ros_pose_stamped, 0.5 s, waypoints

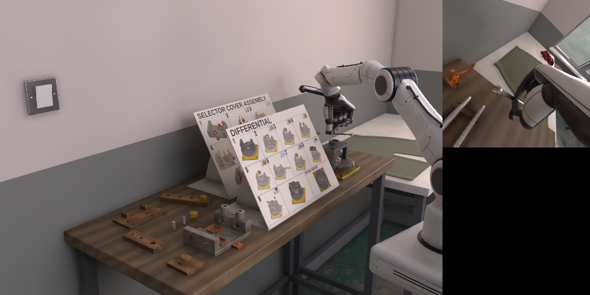R 784 -372 923, -1 1 -100, 32 -95 -1, 0, tips 24 52 155, 26 79 158, 9 63 91, -14 60 82, -31 59 74. Base. Camera -462 1140 1457, 77 -57 -29, -60 -80 -2
pose: {position: {x: 0.7842, y: -0.3719, z: 0.9235}, orientation: {x: -0.986, y: -0.164, z: 0.005, w: 0.004}}
gripper: {position: 0.0000}
thumb: {thumb_x: 0.0242, thumb_y: 0.0518, thumb_z: 0.1550}
index: {index_x: 0.0258, index_y: 0.0794, index_z: 0.1575}
middle: {middle_x: 0.0092, middle_y: 0.0629, middle_z: 0.0913}
ring: {ring_x: -0.0144, ring_y: 0.0602, ring_z: 0.0816}
little: {little_x: -0.0310, little_y: 0.0589, little_z: 0.0737}
base: {forward: 0.0000, left: 0.0000, turn_left: 0.000}

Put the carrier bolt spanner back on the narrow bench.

pose: {position: {x: 0.7852, y: -0.3712, z: 0.8738}, orientation: {x: -0.987, y: -0.163, z: 0.001, w: 0.001}}
thumb: {thumb_x: 0.0244, thumb_y: 0.0564, thumb_z: 0.1522}
index: {index_x: 0.0271, index_y: 0.0751, index_z: 0.1555}
middle: {middle_x: 0.0091, middle_y: 0.0630, middle_z: 0.0914}
ring: {ring_x: -0.0145, ring_y: 0.0605, ring_z: 0.0812}
little: {little_x: -0.0305, little_y: 0.0589, little_z: 0.0737}
base: {forward: 0.0000, left: 0.0001, turn_left: 0.000}
